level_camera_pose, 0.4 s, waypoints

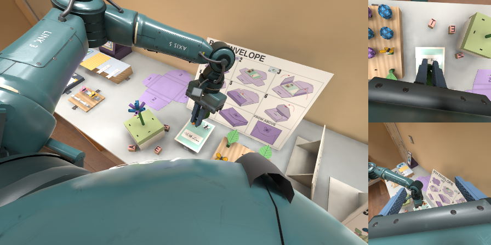R 248 38 255, -41 39 83, 89 -3 45, 110. L 40 416 306, -24 94 -25, -70 1 71, 11. Base. Head 22 54. Camera 558, 0 81 58, 100 0 0
R562509314459539583589497545110 L510604326476594475430501571011 B500500500 E500500

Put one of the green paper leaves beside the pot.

L475606341475595479436501577009
